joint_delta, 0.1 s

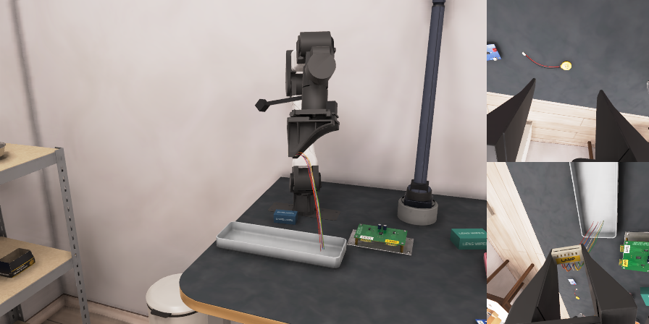R joints 23 -21 97 83 94 -70, 285 -263 242, 37 8 -93, -93 -1 -37, 31. L joints 1 18 82 73 91 2, 399 294 124, 11 2 -99, -2 100 2, 75. Camera 1215 23 530, -87 -38 -30, -39 92 -3

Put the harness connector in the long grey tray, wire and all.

R395509527500460404490
